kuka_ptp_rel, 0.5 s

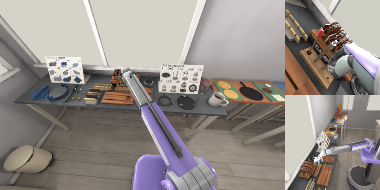R joints -30 92 256 -7 -55 12, 786 422 120, -1 0 -100, 94 35 -1, 6, tips 15 37 121, 23 58 122, 6 58 123, -8 28 65, -17 31 57. Torso joints 662. Base. Head 5 48. Camera 35 180 780, 67 6 -74, 9 -100 0

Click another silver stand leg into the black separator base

PTP_REL {A1 4.63, A2 3.47, A3 -38.2, A4 1.79, A5 -3.41, A6 -3.08}
GRIP(0.0)
SET_thumb({thumb_x -1.0, thumb_y -3.0, thumb_z 1.9})
SET_index({index_x 0.1, index_y 1.0, index_z 1.0})
SET_middle({middle_x 0.8, middle_y 1.0, middle_z 1.0})
SET_ring({ring_x -0.7, ring_y 0.8, ring_z -1.0})
